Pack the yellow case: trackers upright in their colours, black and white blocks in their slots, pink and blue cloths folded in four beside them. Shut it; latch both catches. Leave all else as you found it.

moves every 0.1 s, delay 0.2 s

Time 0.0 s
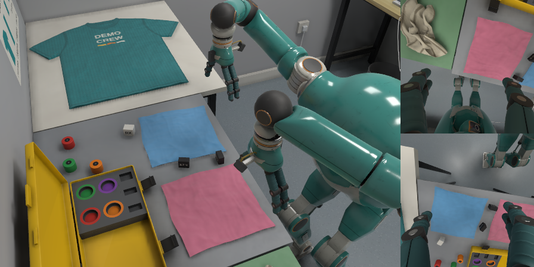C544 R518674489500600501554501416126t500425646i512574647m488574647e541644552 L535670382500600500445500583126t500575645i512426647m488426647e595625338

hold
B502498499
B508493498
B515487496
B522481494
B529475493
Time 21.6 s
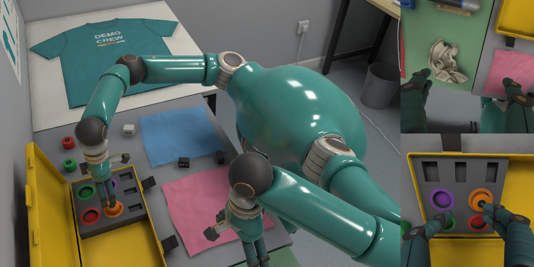C544 R432707406497600498543500410055t500463645i512536647m488536647e447654482 L519669341500600500452500588126t500575645i512426647m488426647e586639320

R476498531
R476497530
R476497530
R476497530
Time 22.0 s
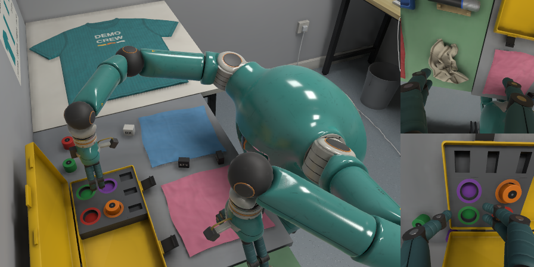C544 R421706420496600498543500410056t500463645i512536647m488536647e445654493 L519669341500600500452500588126t500575645i512426647m488426647e586639320

R476498529500500501500
R475500528
R473501526
R472504524500500501500
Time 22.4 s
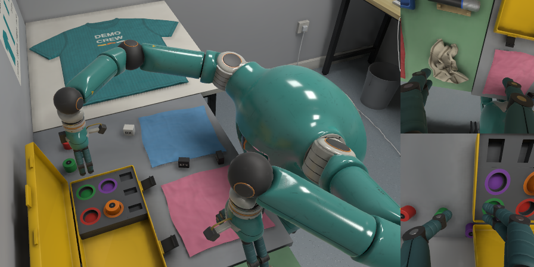C544 R411705432495600498543500410056t500463645i512536647m488536647e445655502 L520669341500600500452500588126t500575645i512426647m488426647e586639320

R472507521
R475508516500500501500
R479509512
R486510507500500501500
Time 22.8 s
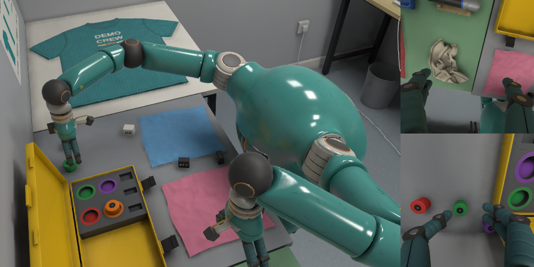C544 R399708442495600497543500410056t500463645i512536647m488536647e445657505 L519669341500600500452500588126t500575645i512426647m488426647e586639320

R492509504
R496506501
R499504500
Re500497500
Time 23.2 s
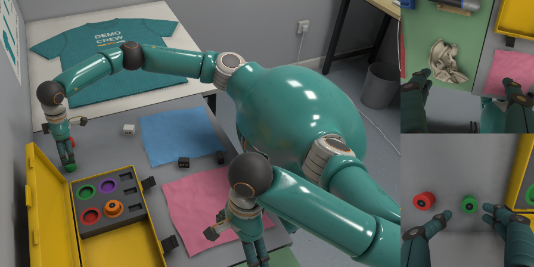C544 R394711444494600497543500410056t500463645i512536647m488536647e445658504 L519669341500600500452500588126t500575645i512426647m488426647e586639320

R500501500
hold
hold
R500502500
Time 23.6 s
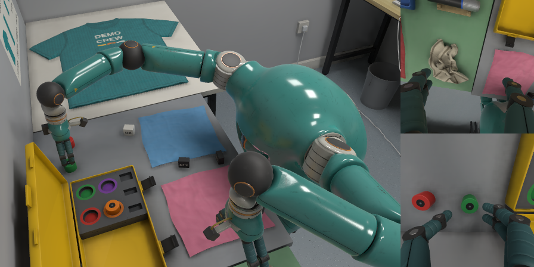C544 R394712444494600497543500410056t500463645i512536647m488536647e445658504 L520670341500600500452500588126t500575645i512426647m488426647e587638320

R500503499
R500506499
R500509498
R500511498
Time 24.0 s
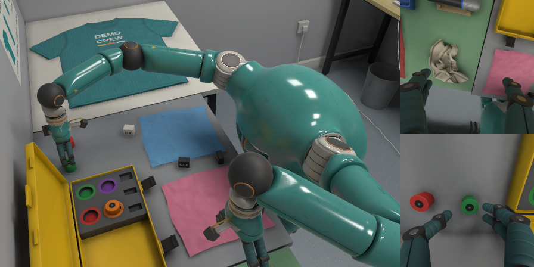C544 R394713443494600497543500410056t500463645i512536647m488536647e445659504 L520669341500600500452500588126t500575645i512426647m488426647e587638320

R500512499
R500512500
R500510500
R500506500
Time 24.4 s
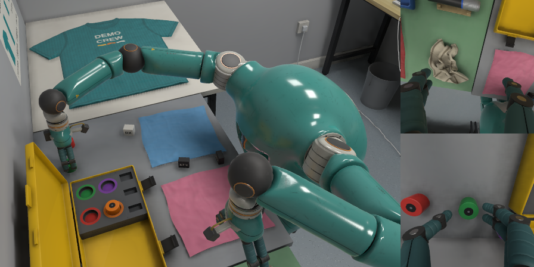C544 R394719443494600497543500410056t500463645i512536647m488536647e444661504 L519669341500600500452500588126t500575645i512426647m488426647e587638320

R500504500
hold
hold
hold
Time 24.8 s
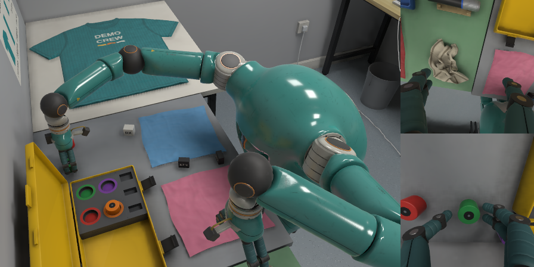C544 R394721443494600497543500410056t500463645i512536647m488536647e444662504 L519669341500600500452500588126t500575645i512426647m488426647e587638320

Rt500505500i500495500m500495500
hold
Rt500505500i500495500m500495500
Rt500505500i500495500m500495500
Rt500505500i500495500m500495500
Rt500505500i500494500m500494500
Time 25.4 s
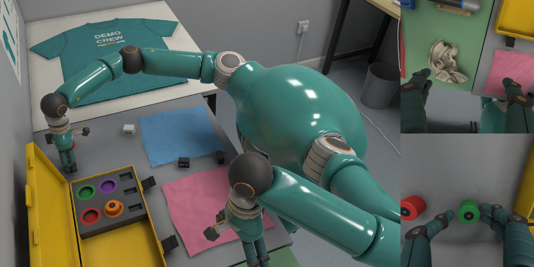C544 R394721443494600497543500410046t500468645i512531647m488531647e444662504 L519669341500600500452500588126t500575645i512426647m488426647e587638320

Rt500505500i500494500m500494500
Rt500505500i500494500m500494500
Rt500501500i500498500m500494500
Rt500506498i500496498m500496498
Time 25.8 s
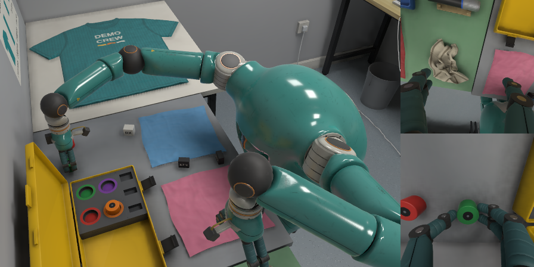C544 R394721443494600497543500410035t500473646i512525647m488525647e444662504 L519669341500600500452500588126t500575645i512426647m488426647e587638320

Rt500512496i500492497m500492497
Rt500517494i500488496m500489496
hold
Rt500515495
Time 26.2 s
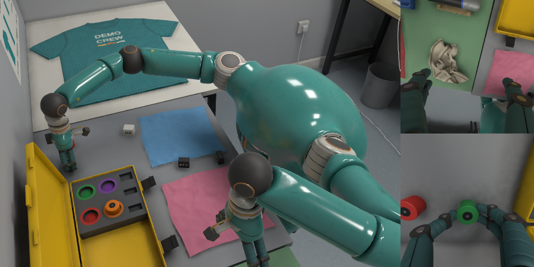C544 R394721443494600497543500410032t500475645i512524646m488523646e444662504 L519670341500600500452500588126t500575645i512426647m488426647e587638320

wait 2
R500497500
R500494500
R501489500
R501486500
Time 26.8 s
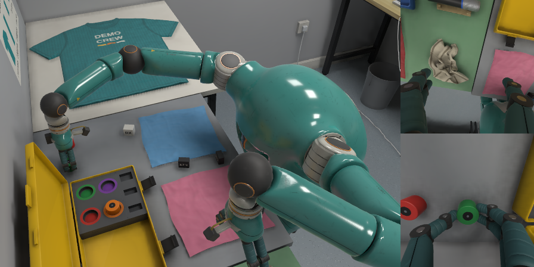C544 R394720443494600497543500410031t500475645i512524646m488523646e444661504 L519669341500600500452500588126t500575645i512426647m488426647e587638320

R503483499
R505481497
R510482493
R515485488
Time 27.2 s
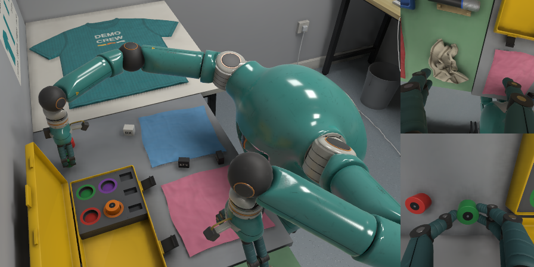C544 R396712442494600497543500410031t500475645i512524646m488523646e445658504 L519669341500600500452500588126t500575645i512426647m488426647e587638320

R520489482
R523491476500501500500
R523494471500502500500
R521497469500502500500
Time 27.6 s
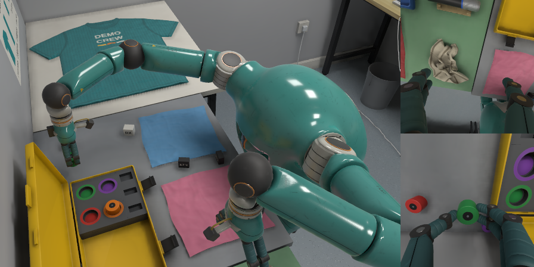C544 R404707435493600497543500410031t500475645i512524646m488523646e445656502 L519669341500600500452500588126t500575645i512426647m488426647e587638320

R518499467500503499500
R515500467500504499500
R513502471499504500500
R510505477499503500500e503498482 Le500500501
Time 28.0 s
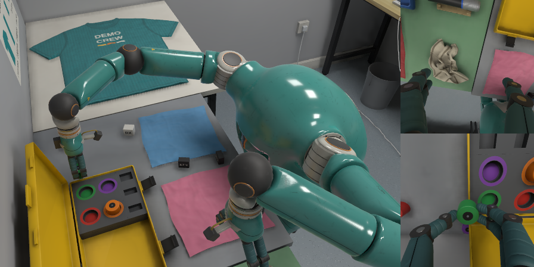C544 R412706421494600498539500408031t500475645i512524646m488523646e445655491 L519669341500600500452500588126t500575645i512426647m488426647e587638320

R506506484e502499486
R504506490500501500500
R502504494
R501504497
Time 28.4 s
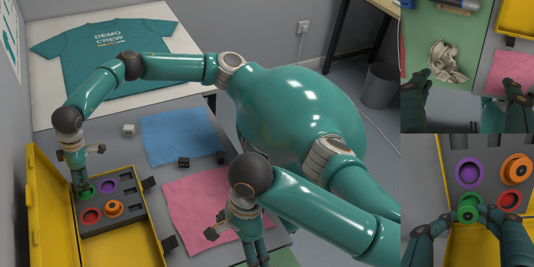C544 R415708413494600498536500407031t500475645i512524646m488523646e446655485 L520669341500600500452500588126t500575645i512426647m488426647e587638321

hold
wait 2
R500501500
R500502500
R500504500
